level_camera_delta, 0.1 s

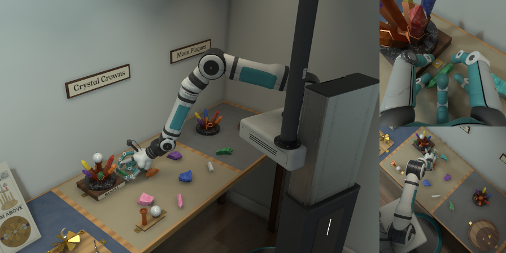R -285 951 1360, -78 63 1, 52 63 58, 48, tips 0 -41 147, 38 -12 147, 20 28 146, 12 -17 103, -33 -11 146. Camera 1776, 0 47 88, 100 -1 0

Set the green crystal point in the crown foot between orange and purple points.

R504500504499504495500t500500501i500500500m500500500r500500501l500500500
